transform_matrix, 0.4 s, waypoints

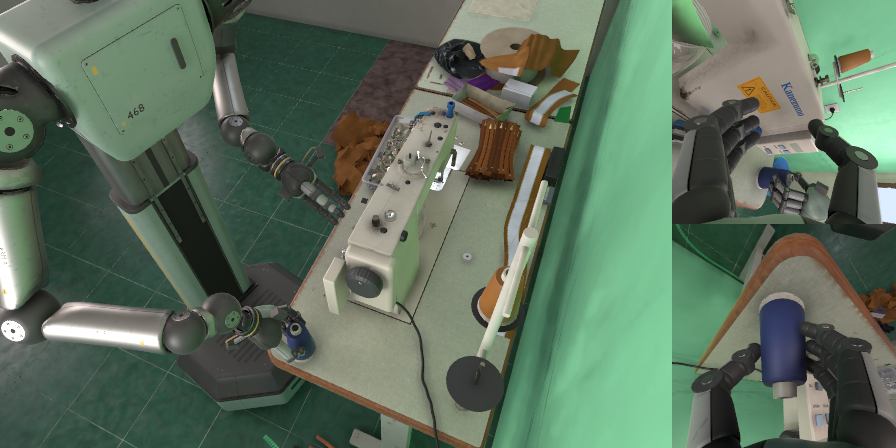R 443 -84 69, 26 42 -87, -86 51 0, 50, tips 0 -35 145, 23 25 147, 0 32 147, -23 25 147. L 372 164 218, 96 -1 -28, 25 -47 85, 57, tips 0 38 145, 23 -36 146, 0 -37 147, -23 -36 147. Camera 868 -327 1084, -43 42 -80, 77 63 -8
right matrix: -0.446 -0.858 0.256 0.443 -0.746 0.514 0.424 -0.084 -0.495 -0.002 -0.869 0.069; gripper: 0.050; thumb: 0.000 -0.035 0.145; index: 0.023 0.025 0.147; middle: 0.000 0.032 0.147; ring: -0.023 0.025 0.147
left matrix: 0.138 0.248 0.959 0.372 0.883 -0.470 -0.006 0.164 0.449 0.847 -0.284 0.218; gripper: 0.057; thumb: 0.000 0.038 0.145; index: 0.023 -0.036 0.146; middle: 0.000 -0.037 0.147; ring: -0.023 -0.036 0.147

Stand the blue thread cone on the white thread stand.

right matrix: -0.446 -0.858 0.257 0.444 -0.746 0.514 0.424 -0.085 -0.496 -0.003 -0.869 0.068; gripper: 0.033; thumb: 0.000 -0.027 0.143; index: 0.023 0.020 0.146; middle: 0.000 0.028 0.146; ring: -0.023 0.021 0.145
left matrix: 0.138 0.248 0.959 0.373 0.882 -0.470 -0.006 0.163 0.450 0.847 -0.284 0.218; ring: -0.023 -0.036 0.146
